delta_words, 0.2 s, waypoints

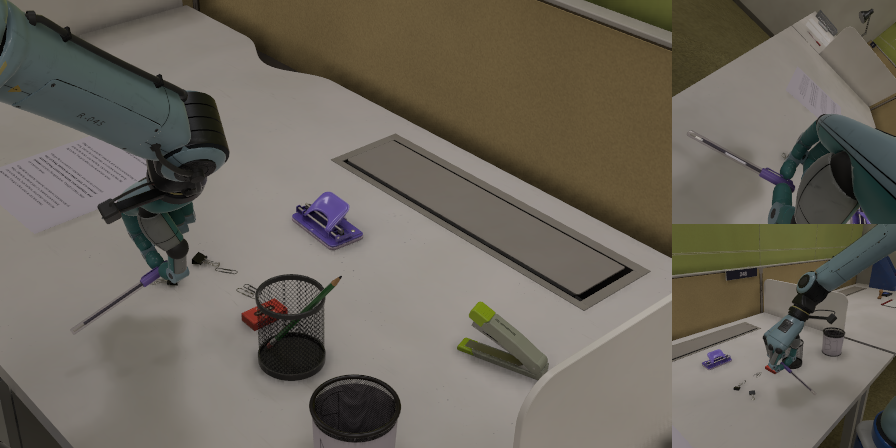R -204 775 1102, 15 99 3, -59 7 81, 1, tips 21 41 128, 22 66 129, 8 54 74, -12 51 67, -26 50 61. Camera 1609, 0 54 84, 100 0 0

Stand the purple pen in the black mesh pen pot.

R up 39 tipaway 2 cw 7 tipright 9 close 1t501505498i501496498m500499501r500500500l501499501
